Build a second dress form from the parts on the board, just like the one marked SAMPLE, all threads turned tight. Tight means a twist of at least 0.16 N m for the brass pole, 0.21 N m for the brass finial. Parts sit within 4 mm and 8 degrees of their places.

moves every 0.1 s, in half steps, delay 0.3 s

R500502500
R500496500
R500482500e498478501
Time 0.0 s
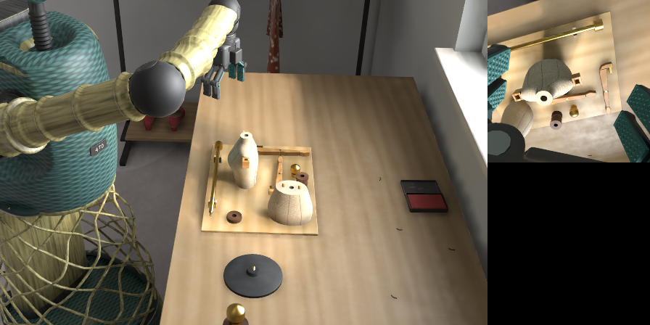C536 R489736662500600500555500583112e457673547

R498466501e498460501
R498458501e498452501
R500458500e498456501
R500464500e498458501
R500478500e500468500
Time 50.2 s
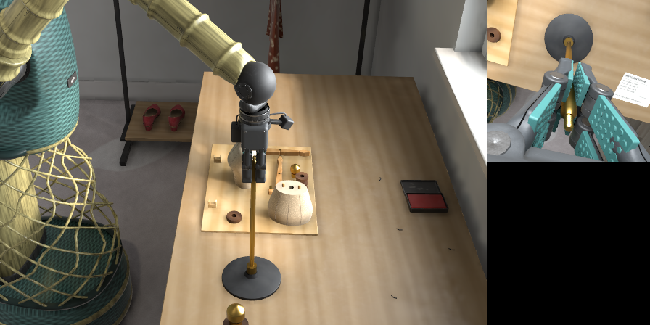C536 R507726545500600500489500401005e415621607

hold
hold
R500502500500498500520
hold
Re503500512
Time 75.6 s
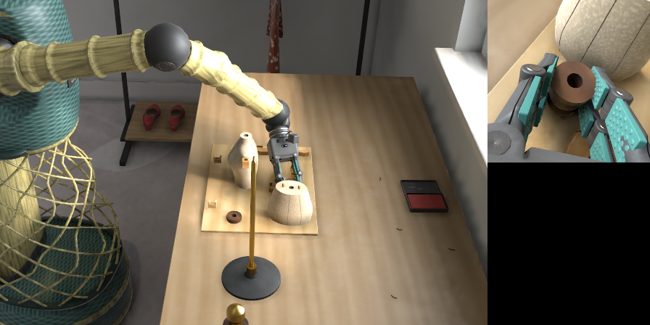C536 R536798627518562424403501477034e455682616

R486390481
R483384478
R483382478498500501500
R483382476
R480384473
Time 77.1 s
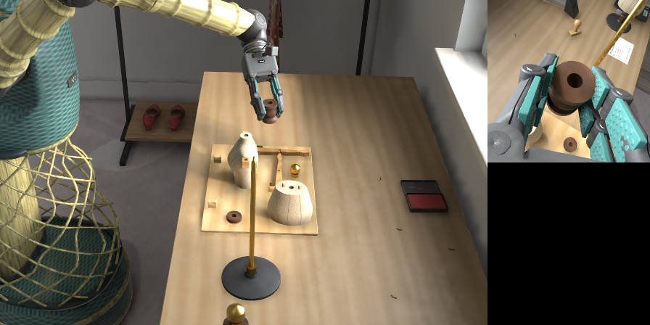C536 R516715599521562424403501474034e411629586

R454470436
R469484457
R486494481
R497498497
hold
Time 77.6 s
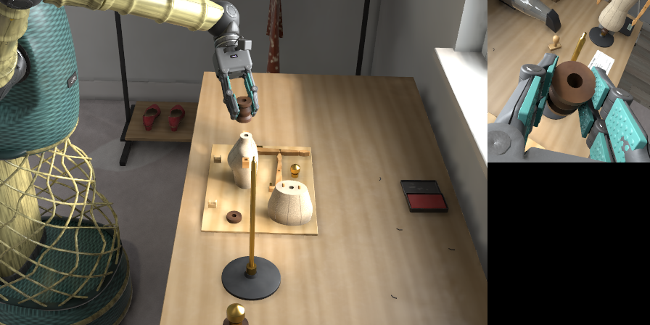C536 R501702577523562425404501471034e388623569

hold
hold
hold
hold
hold
hold
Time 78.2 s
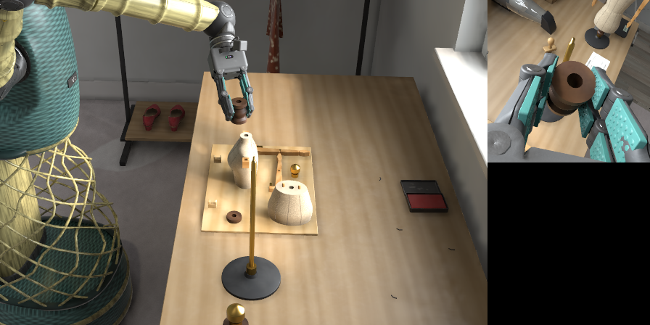C536 R499701574522561424404500472034e386623567

R505502480
R512504457
R520508434
R523508422
R523506421
R523506422
R519516436
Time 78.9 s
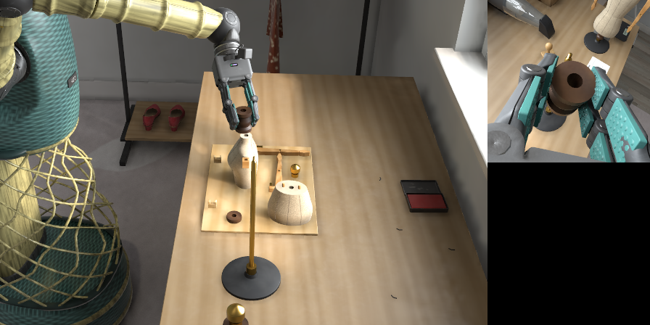C536 R502702563522562424404500472034e385625564

R514526454
R507528475498498501500
R502526493
R499516502
hold
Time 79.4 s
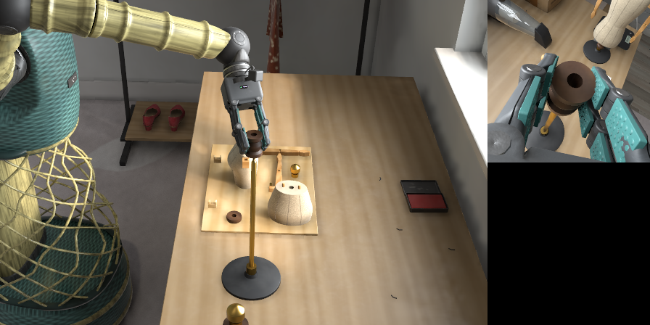C536 R507706546522562424404500472034e385631557

hold
hold
R501504502
R501508502
R501512502
R501512502
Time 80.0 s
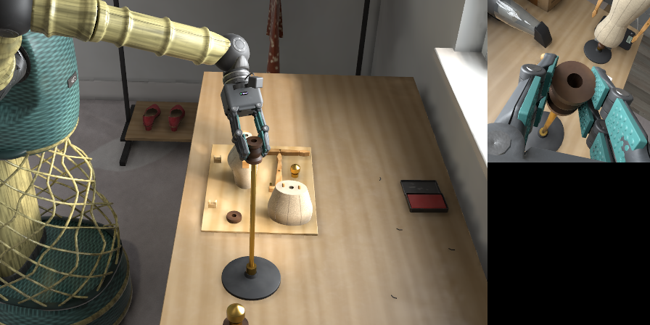C536 R507709546522561424404500472034e386633556

R500512500
R500512500
R500510500
hold
R499502502
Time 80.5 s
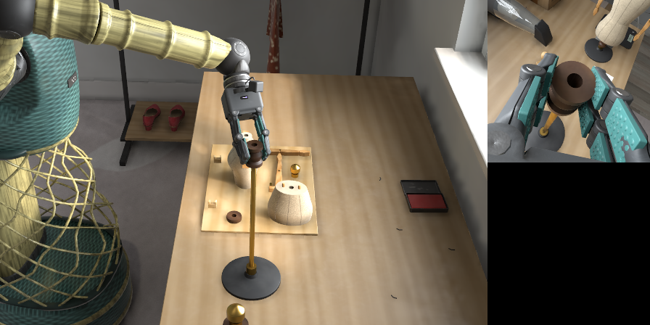C536 R507712546522561424404499472034e387633556

R499500502
hold
hold
R501530502
R501560502
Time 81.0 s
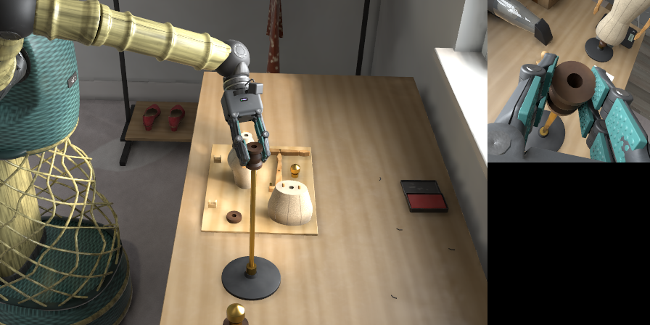C536 R507712546522561424404500471034e387634556

R502580499500500500500
R500584500
R499588502
R501588502
R502590501
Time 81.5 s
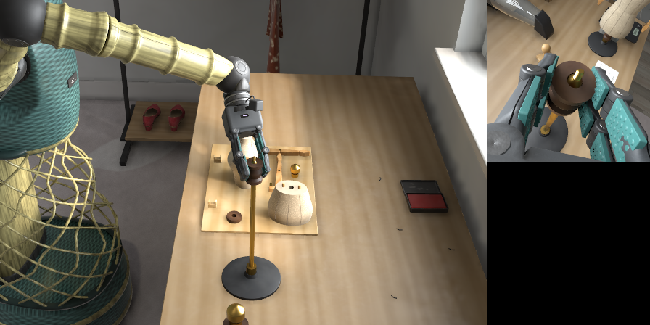C536 R507725546522561424404499472034e391637555

R501588502
R501586502
R500588500
R502588499
R502588501
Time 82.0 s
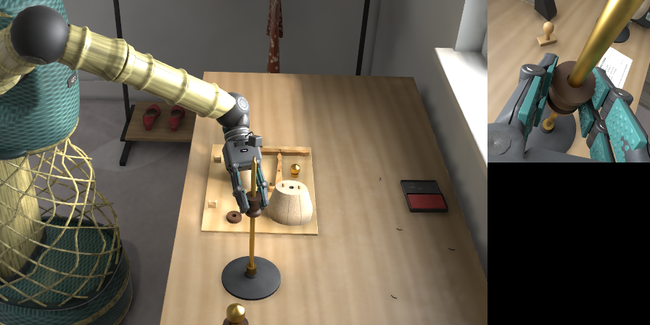C536 R507749546522561424404499472034e400646554

R502588501
R502588501
R502582501
R502574501
R502554501
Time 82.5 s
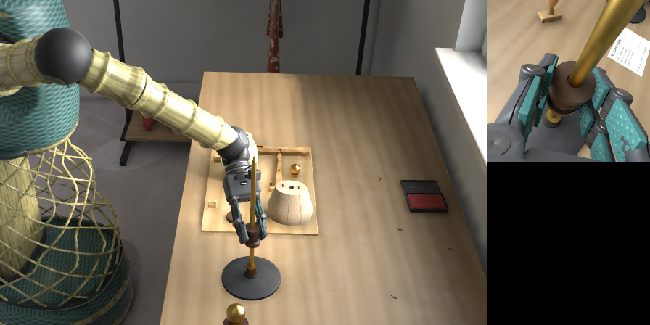C536 R507773546522561424404499472034e410658554

R502538501
R502528501
R502524501
R502514501
hold
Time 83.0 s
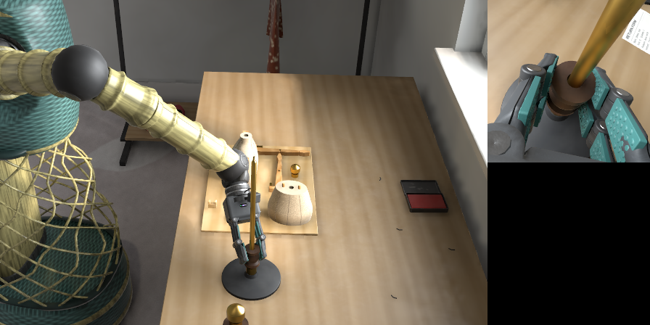C536 R507788546522561424404499472034e417668555

hold
R502504499
hold
hold
hold
R500502500
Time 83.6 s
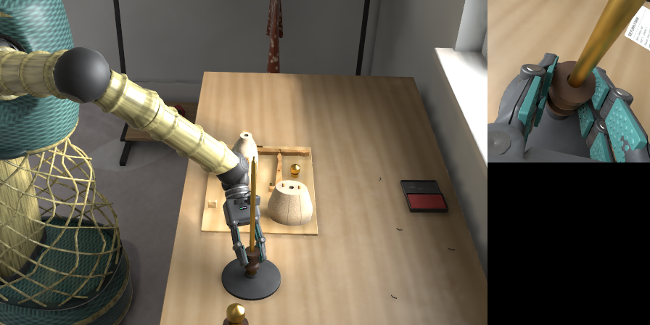C536 R507790546522561424404499472034e418669555

hold
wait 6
R500502500500500500531
hold
hold
hold
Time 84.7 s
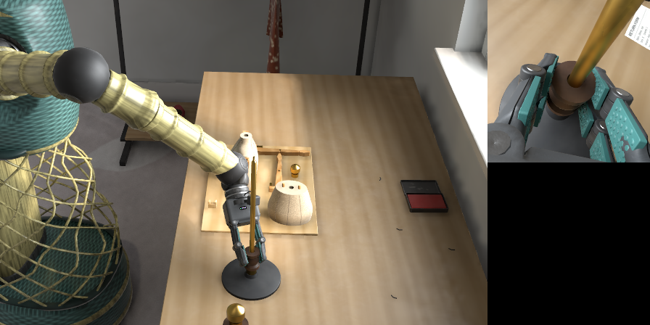C536 R507790546522561424404499472034e417669555

hold
hold
hold
R496494522500500500540
R490486545500500500540
R484474559500500500540
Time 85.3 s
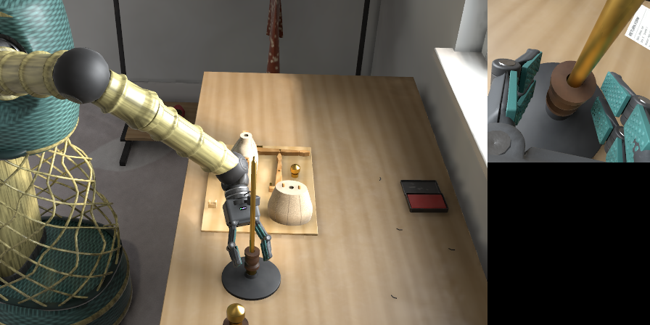C536 R507790546522561424404499472065e417669554

R482468568500500500533
R485462571500496500500
R493462575500488500500
R511454582500472500500
R529448585500456500500
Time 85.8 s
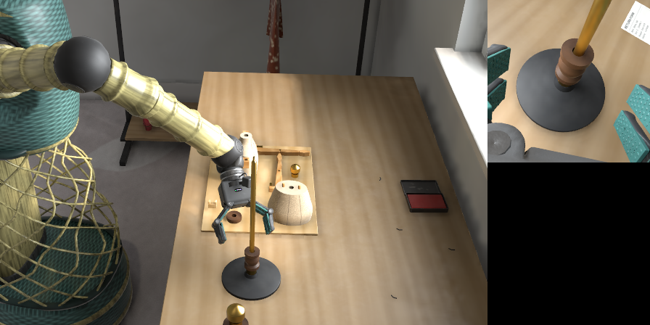C536 R503783559523562425404500471112e418664558

R544446585500444500500
R552448585500436500500
R556458584500432500500
R556472586500432500500
R554496584500434500500e486498489
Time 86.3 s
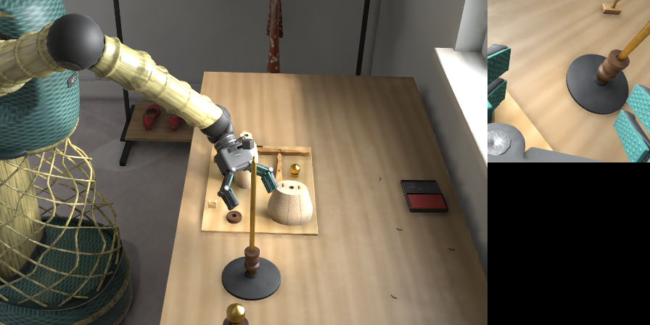C536 R510770582549562438422500438112e415654562

R549514575500438500500e497512488
R538524558502452499500e502520485
R523526537501468498500e504522486
R511518518501484498500e501514489
R504508505e496504493
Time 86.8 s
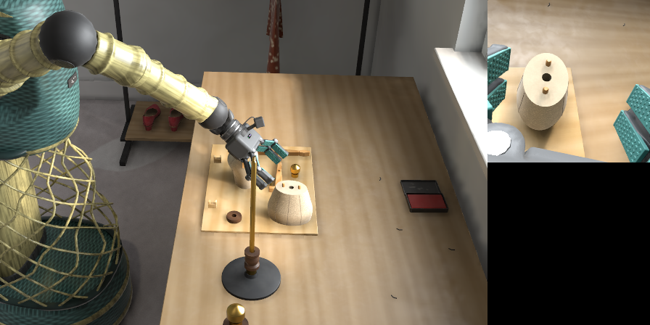C536 R524767604574562475469499405112e412652561

Re494498495
hold
hold
hold
hold
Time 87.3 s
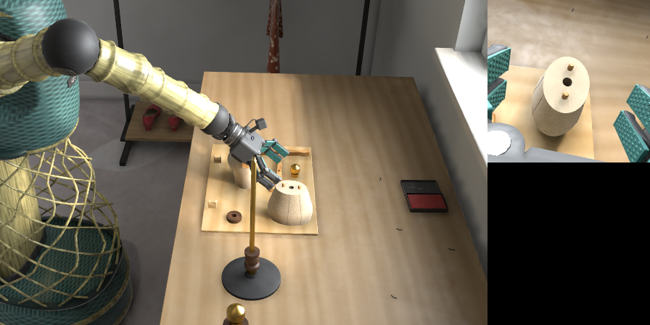C536 R526769607577561483479500402112e413655559

hold
R502502499
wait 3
R508522498
R517542495501498502500
R523552493
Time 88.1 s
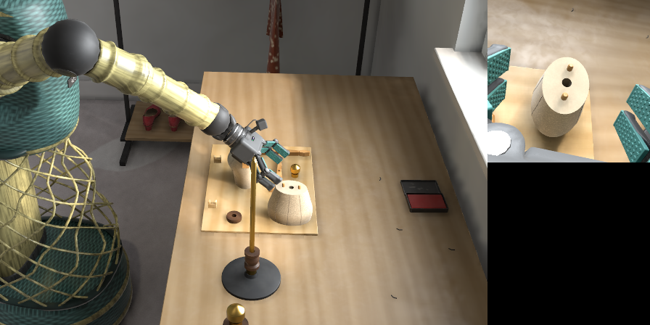C536 R527769607577561483479500402112e413655559

R525550493
R523546493
R522544496
R518540499
R516534497
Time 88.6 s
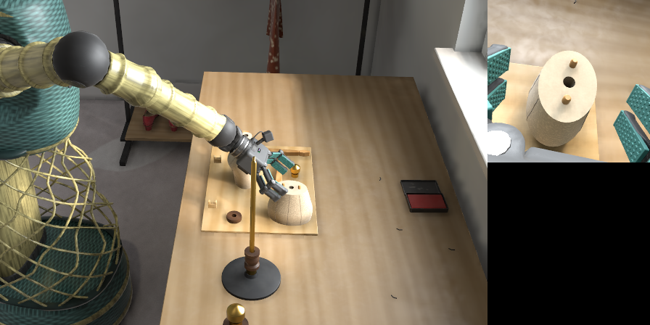C536 R531779605577562484480500402112e418663559

R510520499
hold
hold
hold
hold
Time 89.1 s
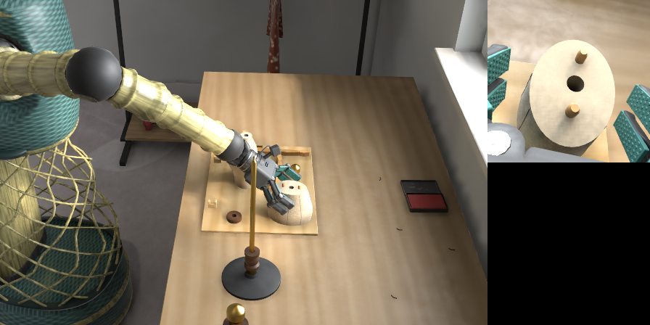C536 R536788604577562484480500402112e423671559

hold
R498502501500500500460
R498502501500500500460
R500502500500500500460
R501502502500500500460
R501504502500500500490
